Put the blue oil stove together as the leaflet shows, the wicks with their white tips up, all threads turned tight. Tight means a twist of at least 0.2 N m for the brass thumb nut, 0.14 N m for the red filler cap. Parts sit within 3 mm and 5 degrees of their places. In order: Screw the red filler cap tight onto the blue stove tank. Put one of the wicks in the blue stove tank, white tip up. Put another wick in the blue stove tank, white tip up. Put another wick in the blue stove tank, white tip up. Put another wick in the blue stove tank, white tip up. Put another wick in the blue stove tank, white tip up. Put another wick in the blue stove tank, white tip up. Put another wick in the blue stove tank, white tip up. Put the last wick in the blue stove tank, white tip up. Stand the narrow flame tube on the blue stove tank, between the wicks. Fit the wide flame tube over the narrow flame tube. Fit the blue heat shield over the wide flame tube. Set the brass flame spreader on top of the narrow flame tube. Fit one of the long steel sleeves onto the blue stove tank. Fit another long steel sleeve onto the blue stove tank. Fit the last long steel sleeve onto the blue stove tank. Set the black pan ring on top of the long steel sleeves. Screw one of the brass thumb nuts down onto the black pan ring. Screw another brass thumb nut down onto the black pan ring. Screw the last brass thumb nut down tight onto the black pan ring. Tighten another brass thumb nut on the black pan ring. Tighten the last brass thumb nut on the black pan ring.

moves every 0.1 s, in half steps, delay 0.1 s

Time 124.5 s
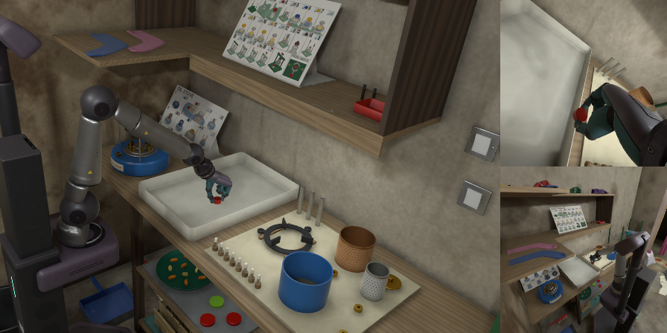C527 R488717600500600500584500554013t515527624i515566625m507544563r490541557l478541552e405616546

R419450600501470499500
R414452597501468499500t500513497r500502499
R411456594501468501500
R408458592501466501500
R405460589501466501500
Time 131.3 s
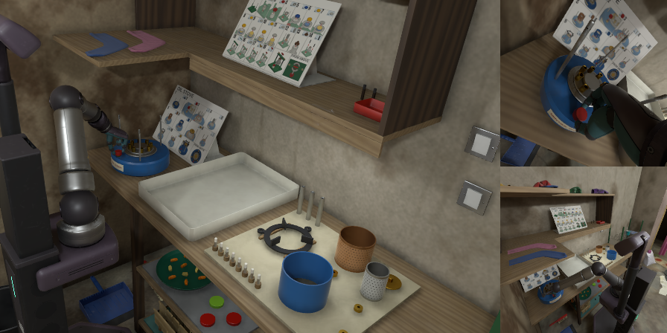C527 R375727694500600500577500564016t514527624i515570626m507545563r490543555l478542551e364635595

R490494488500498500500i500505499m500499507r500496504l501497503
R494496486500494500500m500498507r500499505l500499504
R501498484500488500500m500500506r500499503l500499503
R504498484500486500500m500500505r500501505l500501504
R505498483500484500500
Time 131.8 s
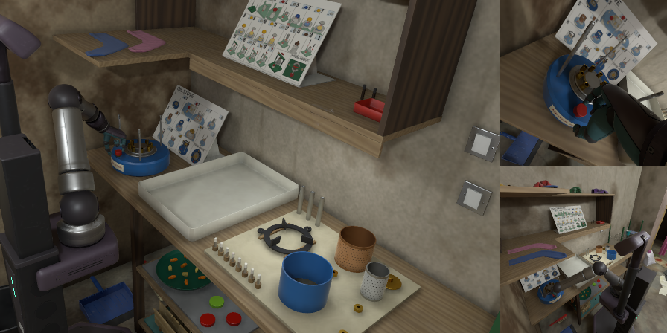C527 R374727692500600500575500566028t514519624i515580625m507543570r490541560l478540555e364634593

R505498483500484500500i501495500
R505498483500484500500i501494500r500500502l501500501
R503498481500484500500i501493500
R503500481500484500500i500492500r500499501l500499501
R501500482500484500500i500491500r500499501
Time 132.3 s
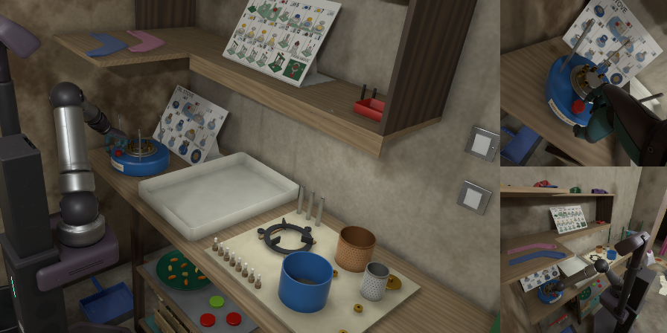C527 R375726689500600500567500575028t514519624i515581625m507543574r490541565l479540558e366630590

R498500482500484500500i500491500l500499501
R496500483500484500500i501491500
R494500483500484500500l501500501
R492498485500482500500i502493499
R489498485500480500500
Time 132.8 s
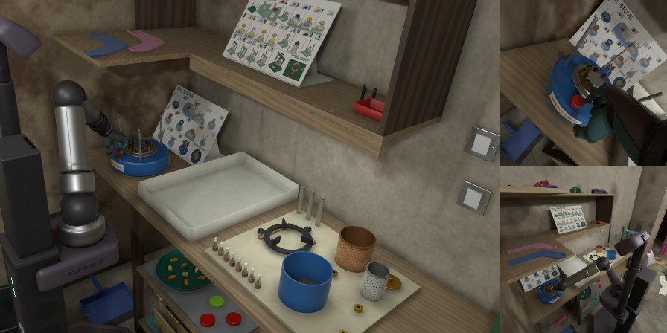C527 R375726686500600500558500582026t514519624i514575626m507543574r490540566l478539559e369628587

R488498486500480500500
R485498489500478500500
R484500491500478500500i501500500
R488500495500478500500i500502500
R489500498501478501500i500504501
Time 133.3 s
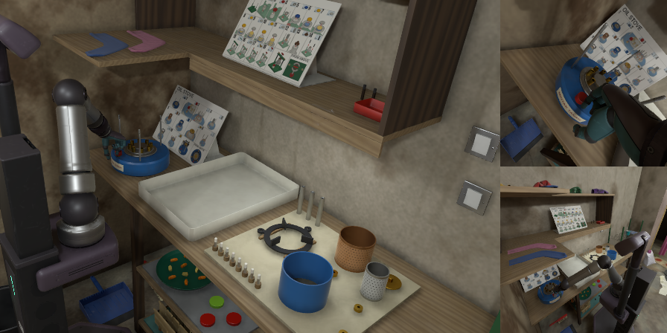C527 R373727684501600500545500589023t514519624i516570625m507543574r490540566l479539560e371626584

R487498502501476501500i499505501
R490498505500476500500i499505501
R489500509500478500500i499506500
R493500510500478500500i499506500
R496500513500480500500
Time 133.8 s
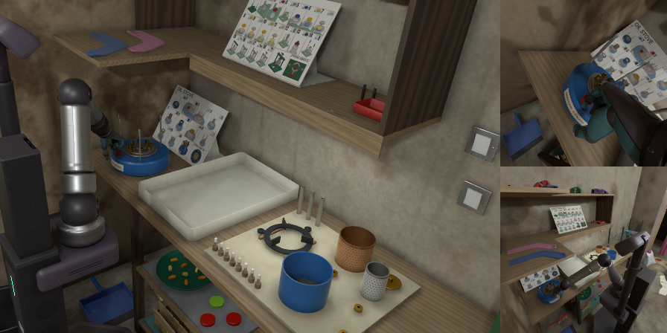C527 R370727684501600500529500596024t514519624i515572625m507543574r490540566l479539560e375625584

R501498514500480500500i500508500
R505498515501482501500i499508500
R509498514501482501500i499508500
R512500511500484500500
R513500509500484500500i499506501
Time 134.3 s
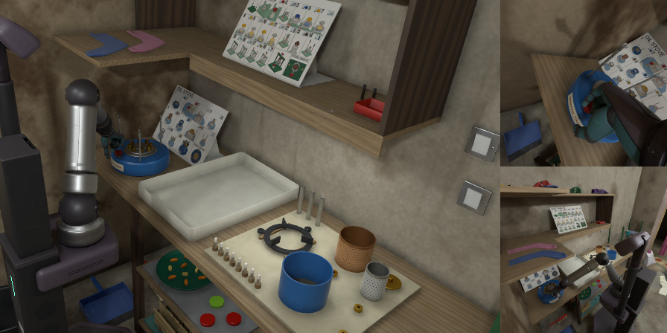C527 R370727687500600500515500599026t514519624i515576625m507543574r490540566l479539560e381626587

R515500511500484500500
R516500509500484500500
R516500506499486501500i499502500
R517500505499486501500
R516498504500486500500i499498500
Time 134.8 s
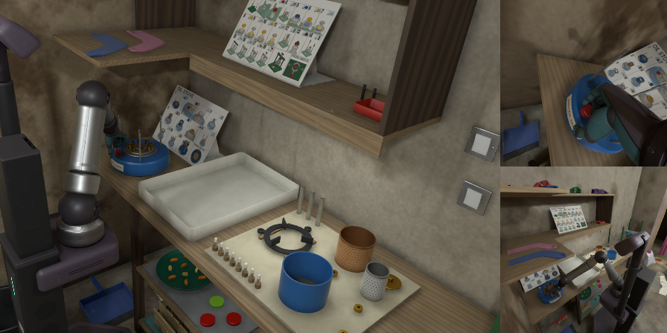C527 R372727690500600500502500600029t514519624i515581626m507543574r490540566l479539560e388627589

R517498502500484500500i499497500
R517500502500484500500
R518500501500484500500i499496499
R517500499500484500500i499495499
R518498498500484500500i499494499
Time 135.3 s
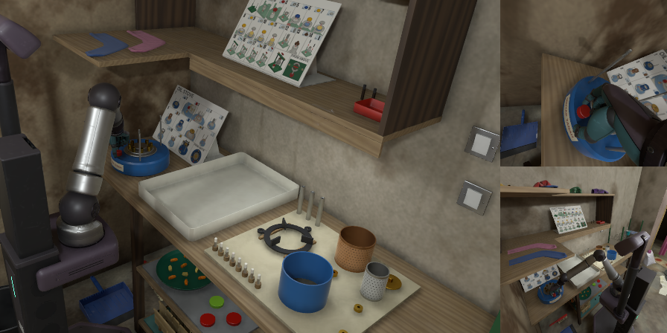C527 R375727691500600500490500600028t514519624i515580626m507543574r490540566l479539560e397629590

R520500496500484500500
R518500495500486500500i500493499
R517498494500488500500i501492499
R515498492500492500500i501491499
R515498489
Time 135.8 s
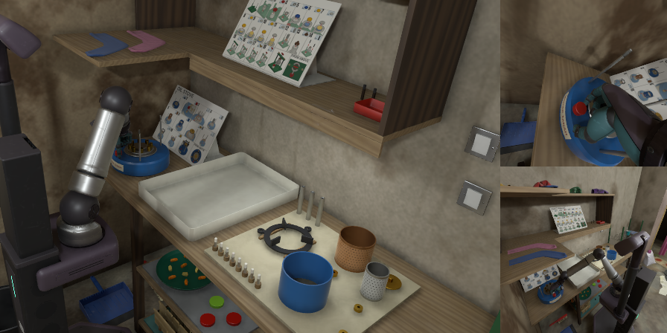C527 R378727691500600500479500598028t514519624i514580625m507543574r490540566l479539560e405631590

R514500488500496500500i501490500
R511498485i502489500
R509500484
R506500481i502490499
R503500481i502490499
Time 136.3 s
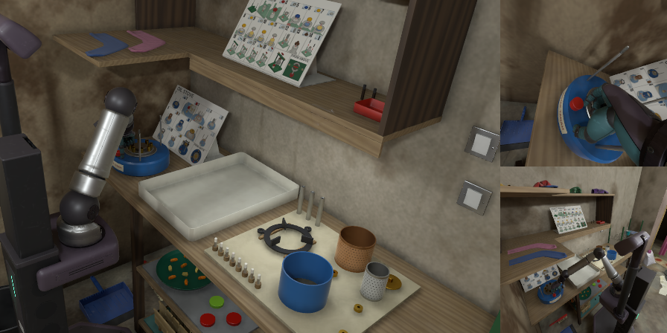C527 R381727690500600501476499597027t514519624i514577626m507543574r490540566l479539560e409631589

R499500480
R496500480i502494499
R496500480i502497499
R495500482i501500500
R494500483i501502500
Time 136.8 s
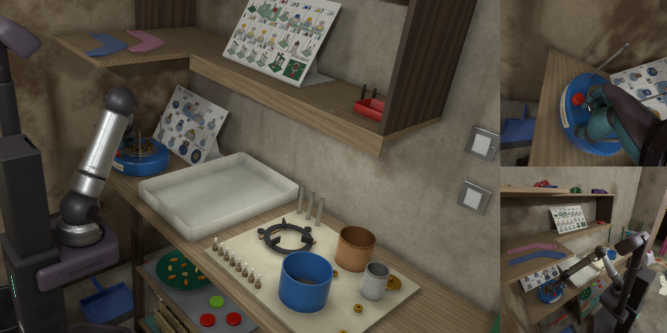C527 R382727687500600501476499597022t514519624i516569624m507543574r490540566l479539560e409629587

R492500485i500504501
R489500485i500505501
R489500485i499506501
R487500488i499506500
R487500491i499506500
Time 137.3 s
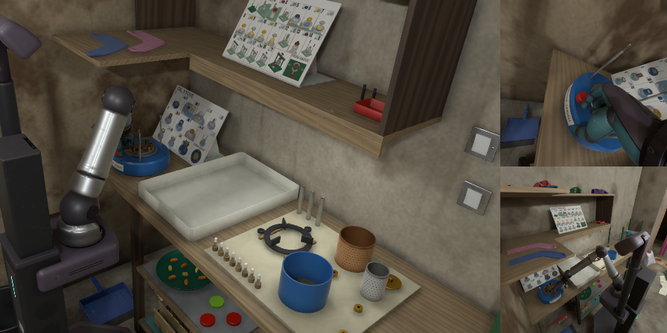C527 R380727684500600501476499597024t514519624i516572625m507543574r490540566l479539560e408628585

R484500494i500506500
R484498494i500506501
R483498495
R483500498i501507501
R485500502
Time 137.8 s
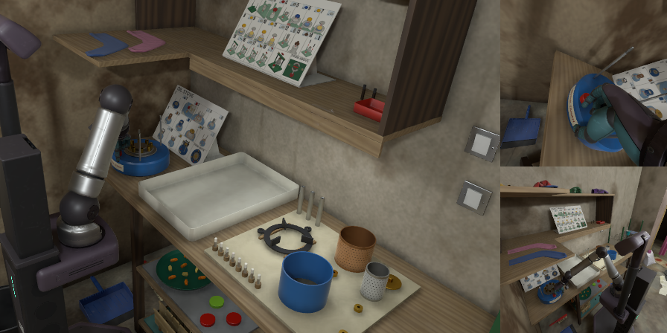C527 R378727682500600501476500597025t514519624i515574625m507543574r490540566l479539560e406627584

R485500505
R485498505i500507500
R486498506i499508500
R489498509
R492498512
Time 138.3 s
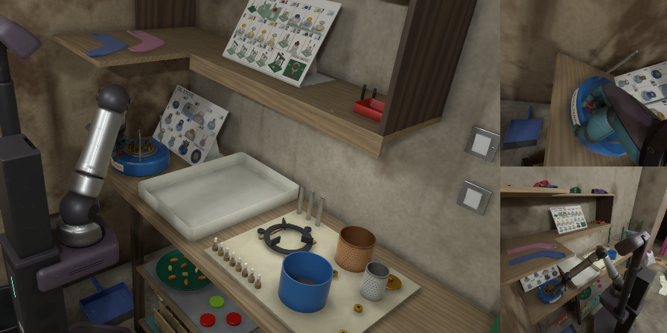C527 R374727683500600500476500597026t514519624i516576625m507543574r490540566l479539560e404627586

R495498512
R495498512i499503500
R498498511
R499498513i499501501
R502498513
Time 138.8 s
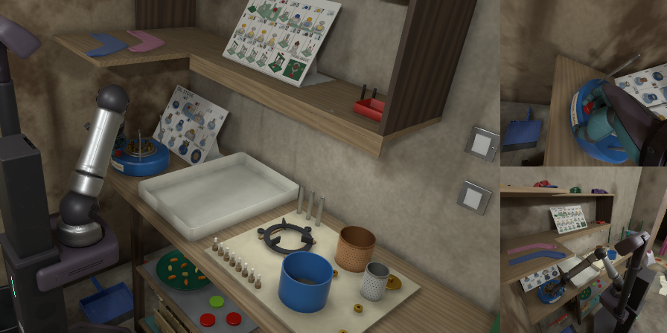C527 R373727686500600500476500597028t514519624i515579625m507543574r490540566l479539560e403629588

R502498513i499499500
R506498511
R509500511i499500499
R510498509
R513498509i498500500
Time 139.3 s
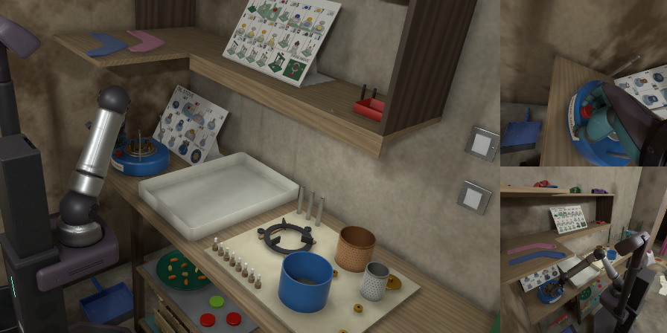C527 R373727689500600500476500597027t514519624i515577626m507543574r490540566l479539560e404630590

R514498508
R516498506
R516498504i499497500
R512500505
R506502505i500495499
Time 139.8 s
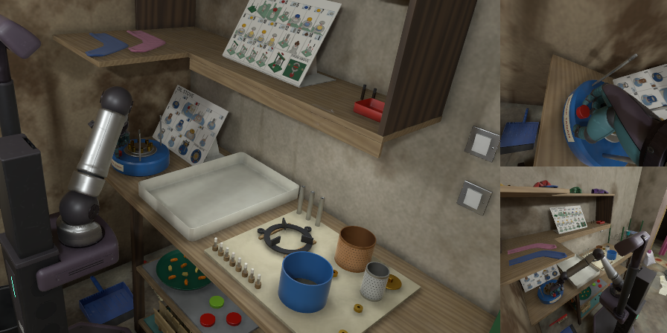C527 R375727691500600500476500597028t514519624i514580626m507543574r490540566l479539560e405631591

R502504507
R498506509i501495499
R498506509
R498504509
R497502506i500500501
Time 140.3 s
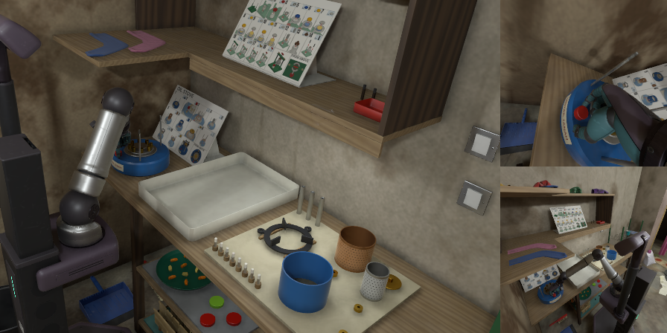C527 R376728693500600500476500597025t514519624i515574625m507543574r490540566l479539560e405633593

Ri500501501
hold
Ri500501500
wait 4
R500496497
hold
hold
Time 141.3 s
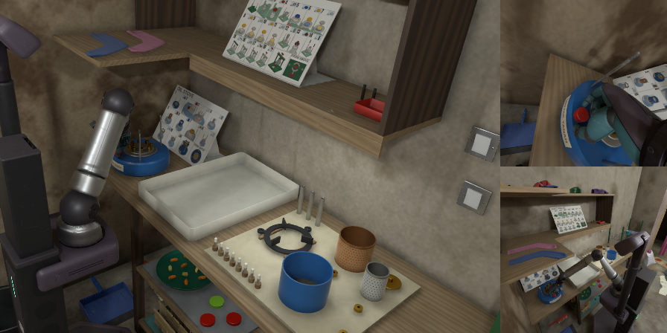C527 R376729694500600500476500597026t514519624i515576626m507543574r490540566l479539560e405633594

hold
Rt500504501i500494500
hold
Rt500504500i500494500
Rt500505500i500494500
Rt500505500i500494500
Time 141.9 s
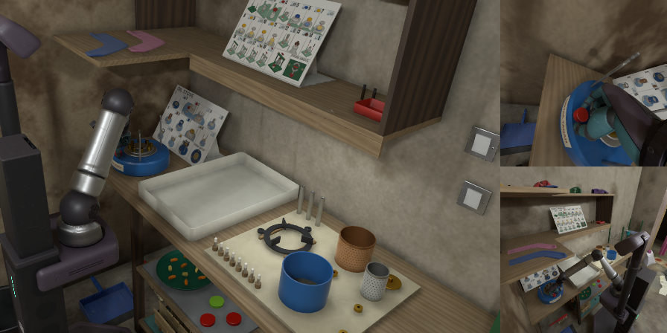C527 R376729694500600500476500597018t515523624i515569626m507543574r490540566l479539560e405633594

Rt500504500i500498500
Rt500505500
Rt501507498i501490497
Rt502517495i503479494m500500498r500500497l500500498
Rt503526491i505470489m500500497
R501498496500504500500t503527490i505470488m500500497r500500497l501500497
R500498494500518500500t503527490m500500497r500500497
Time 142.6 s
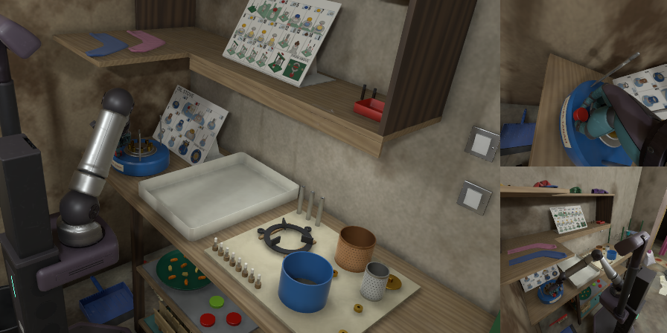C527 R376729695500600500476500597012t515528624i518566626m507543571r490540563l479539558e405633594

R497498494500532500500t504527490m500500497r500500497l501501498
R497498494499542499500t506526490i498470487m500500497r500500497l500500498
R498498496499546499500t509526490m500500497r500500497l500500498
R500498497500546500500
R500498497500548500500t511526490m500500497r500501497l500501498
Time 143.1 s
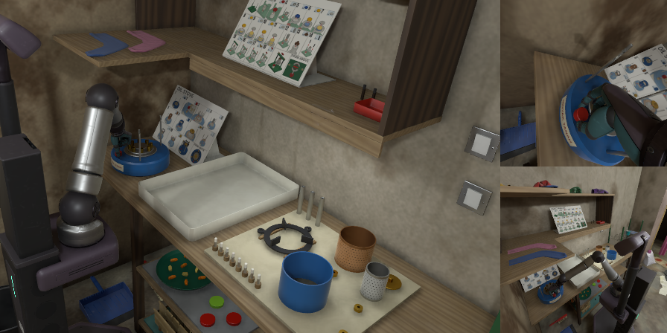C527 R376729694500600500501500600011t511529624i521565626m507543567r490540559l479540554e393630593

R498498496500548500500
R498498496500548500500
R498498496500548500500t509527490m500501498r499501499l500501498
R497498497500548500500
R497498497499548499500
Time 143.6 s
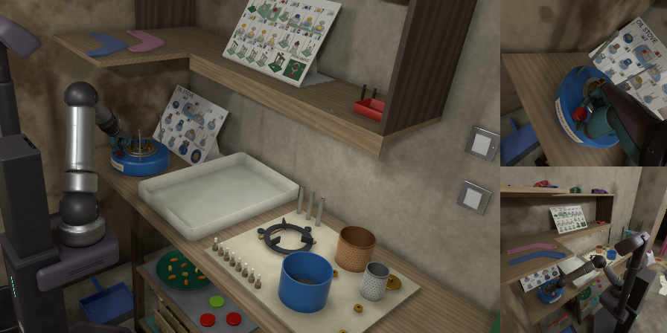C527 R376729694500600500535500594012t516528624i520566626m507544563r490541557l478541552e377630592

R497496497501548499500m500501500r500502499
R494498497501548499500
R494498497500548500500
R496498499500548500500
R496498499500548500500e471524520
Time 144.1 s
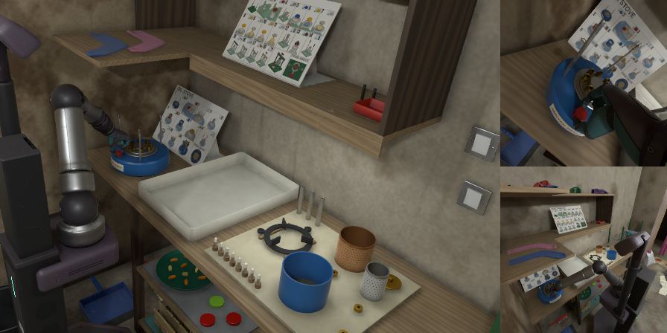C527 R376729694500600500565500576012t518528624i520565626m507545563r490543556l478541551e365633593

R496498499500548500500
R496498499500548500500
R496498499500546500500
R496498499500546500500
R497498500500548500500
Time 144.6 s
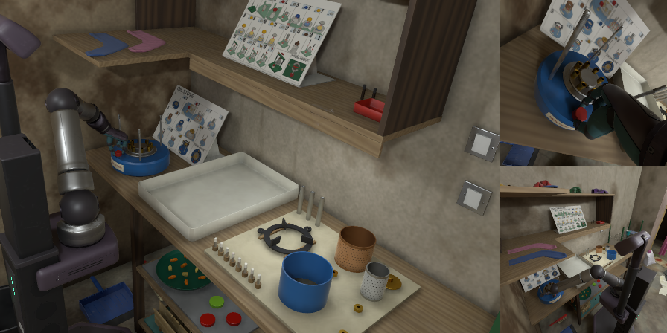C527 R376729694500600500587500549012t517528624i520565626m507545563r490543556l478541551e360639597

R499498499501544501500t507528489
R499498499501530501500
R499498499500516500500
hold
Rt509528489i500470487
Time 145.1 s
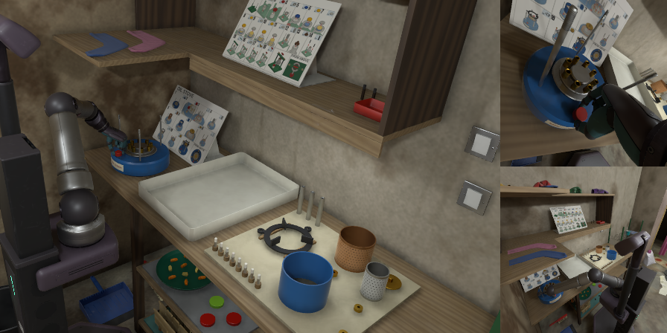C527 R376729694500600500596500528012t516528624i520565626m507545563r490543556l478541551e357644601

hold
hold
Rt509528489i503472489
Rt506520493i502480493
Rt501506499i501494499
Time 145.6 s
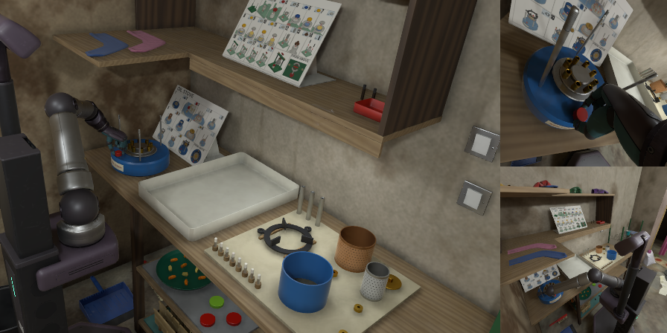C527 R376729694500600500596500528013t518528624i515565625m507545563r490543556l478541551e356644602

Rt499499500i501501500
Rt499497500i501503500
R500498497t500495500i501505500m500500501
Rt499490500i500509500m500499505r500499502l501498503
Rt498493500i499507500m500498507r500498506l500498505
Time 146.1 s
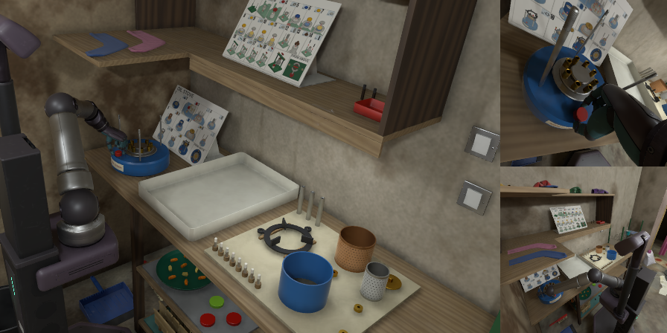C527 R376729694500600500596500527020t517523624i516571626m507545564r490543556l478541551e356644602

Ri499503500m500499507r500499504l500499504
Rt499500500m499500506r500499506l500499505
Rr500499505
Rr500498503l501500503
Rm500500501r500500502
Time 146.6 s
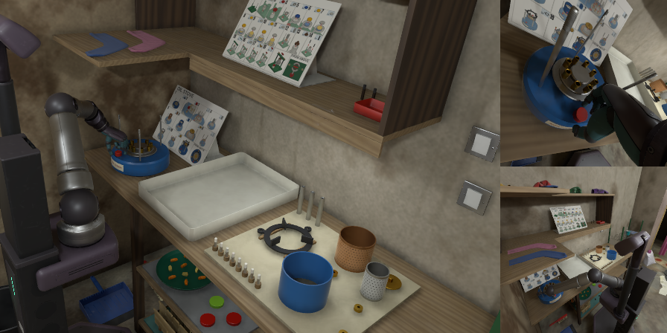C527 R376729694500600500596500527027t515518624i515576626m506544573r490540565l478539558e356644602

R500498497501498501500r500500501
R500498497501488501500l500500501
R500498497500478500500
R500498497500466500500
R500498497500460500500
R500498497500456500500
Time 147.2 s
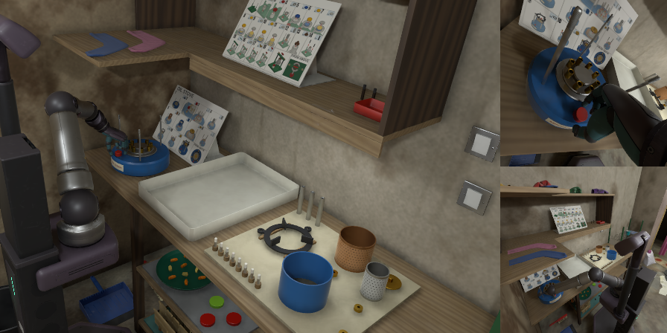C527 R376729694500600500593500537027t515518624i515576626m506543574r490540566l479539560e357642600

R500498497500454500500
R500498497500454500500
R500498497501454501500
R500498497501454501500
R500498497501454501500
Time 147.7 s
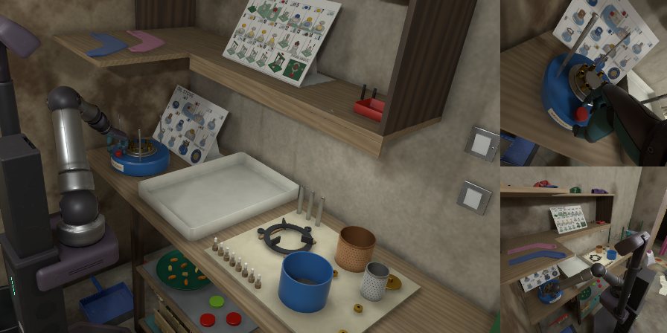C527 R376729694500600500575500566027t515518624i515576626m506543574r490540566l479539560e362636595

R501496499501454499500
R501498499501454499500
R501498499500454500500
R500500497500454503500
R500498497500454503500
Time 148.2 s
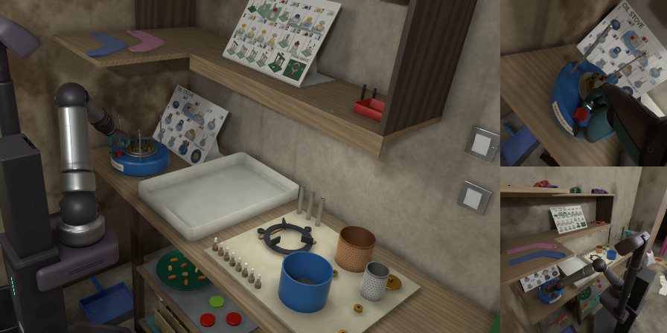C527 R376729694501600500548500588027t515518624i515576626m506543574r490540566l479539560e370631593

R500498497501454501500
R500498497500454500500
R500498497500454500500
R500498497501454501500
R500498497501454501500
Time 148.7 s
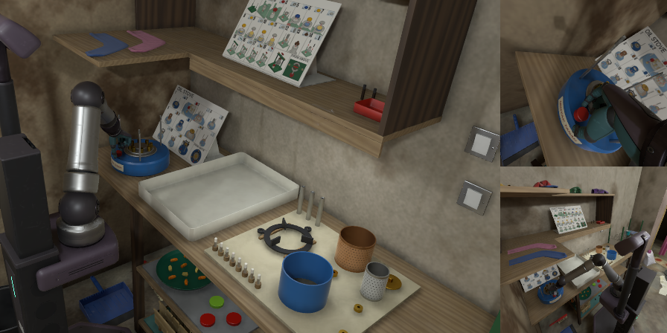C527 R376729694500600500516500599027t515518624i515576626m506544574r490540566l479539560e384630592

R500498497501454501500
R501496499500456500500
R501496499500464500500
R501496499500472500500
R500498497501484501500
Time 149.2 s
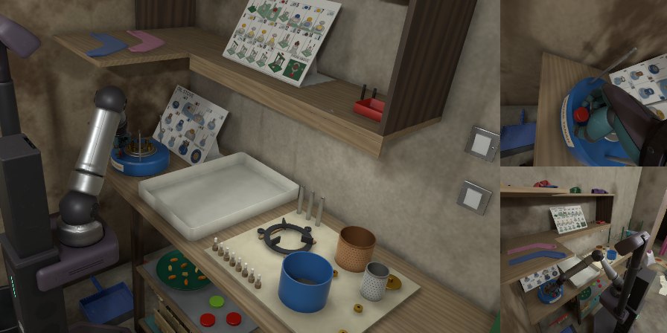C527 R376729694500600500483500599027t515518624i515576626m506543574r490540566l479539560e401632594

R500498497
hold
hold
Rt500505500i500494500
hold
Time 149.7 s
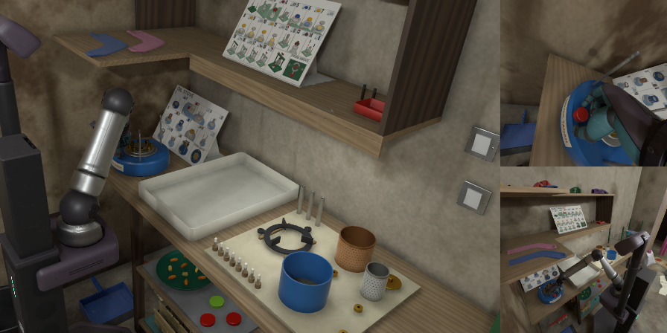C527 R376729694500600500476500597026t515518624i515575626m506544574r490540566l479539560e405633594

Rt500505500i500493499
Rt500504500i500493499
Rt500504500
Rt500504500i499500500
Rt500504500
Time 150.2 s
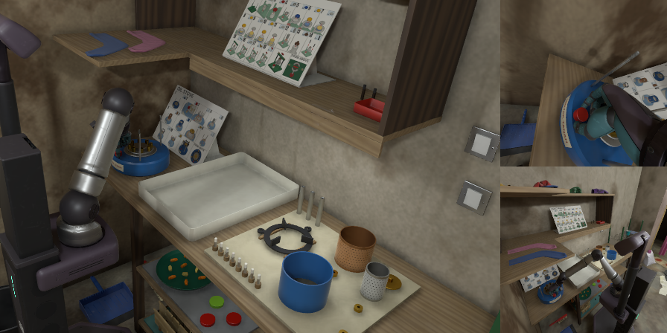C527 R376729695499600500477499597015t515525624i515568626m506543574r490540566l479539560e405633594

Rt500502500
R500498497t500510497i501488497m500500499r500500499l500500499
Rt501520494i503477493m500500497r500500497l501500497
R500498497500504500500t503526490i505471489
R500498497500516500500m500500497r500500497l501501497
R498498496500532500500t503526490i504472489m500500497r500500497
R497498497500542500500m500500497l500500498
R498498496500546500500m500500497r500500497l500500498
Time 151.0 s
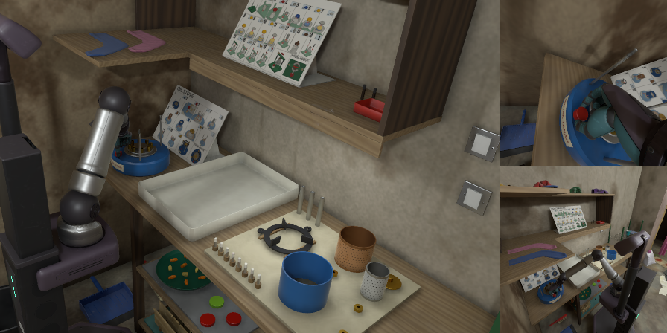C527 R376729694499600500484500599011t515529624i518567625m506544570r490540562l479540556e401632593

R503498497500546500500
R503498497499546499500t509526491m500500497r500501497l500501498
R503498497499536499500
R503498497500490500500t512527491i503473490m500500497l500501498
R503498497m500501498r500501498
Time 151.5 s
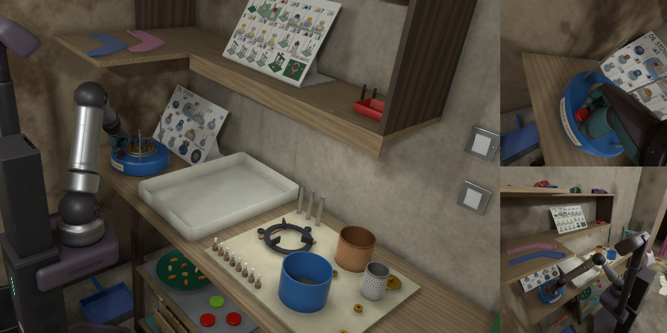C527 R375729695499600500516500599011t509529623i517566625m506544565r490541558l479541553e383629592

hold
hold
Rt508527490i499472489m500501499r499502499l500501499
Rt505517495i498481494r500501500
Rt501503499i499497499m500499500r500499500l500500501
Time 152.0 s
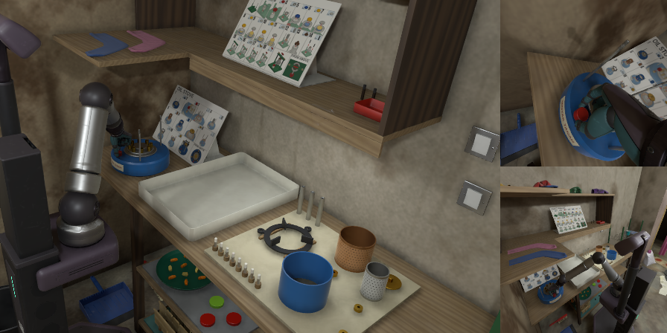C527 R376729694499600500506500600012t514529624i522565626m506545563r490543556l478542551e388630593

Rt500498500i500502500m500499501l500499501
Rt501497500i501504500
Rt501491500i500508500m500500502r500500502l500499501
Rt501491500i497509500m500499506r500499504
Rt501494500i496504500m500499507r500501505l501498505
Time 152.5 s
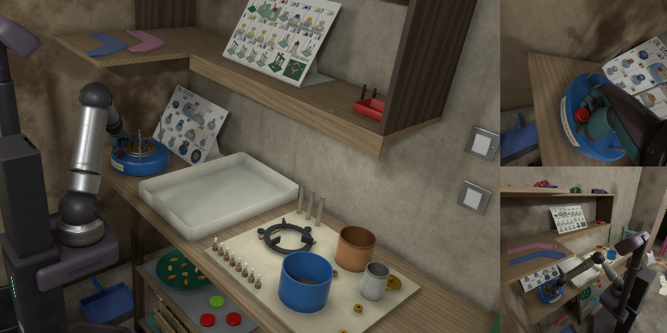C527 R375729694499600500506500600022t514522624i520573626m506544565r490541557l478541552e388630593

Ri496501500m500500506r500499505l501499505
Rm500500505r500499504l501500503
Rr500499503l500500502
R500498497500496500500m500500502l500500502
R500498497500486500500r500500502
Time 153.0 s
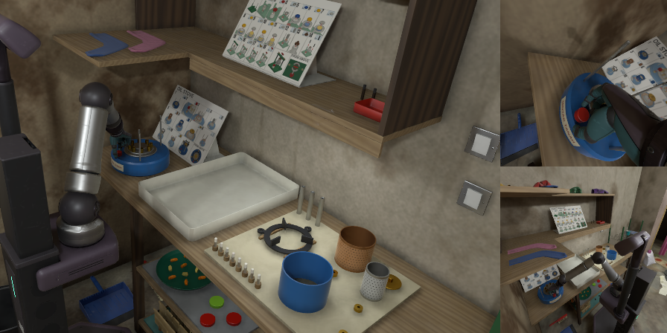C527 R375729694499600500506500600027t515518624i516575626m506543573r490540564l478539557e388630593

R500498497501474499500l500500502
R501498499501464499500i499500499
R501496499500460497500
R501496499499464499500i499500500l501500500
R500496497500474500500
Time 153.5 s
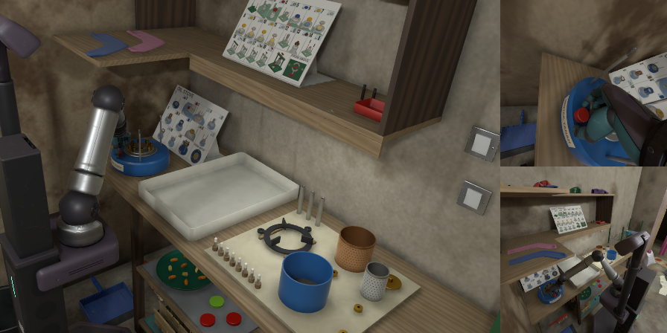C527 R375729694500600500485500599027t515518624i515575625m506543574r490540566l478539560e398631593

hold
hold
R499498499500498500500
hold
hold
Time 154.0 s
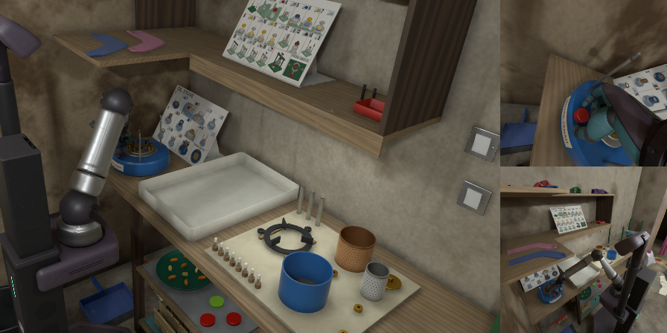C527 R375729695500600500476500597027t515518624i515576626m506543574r490540566l479539560e404633594

R503498497
R504496498
hold
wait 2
Rt500505500i500494500
hold
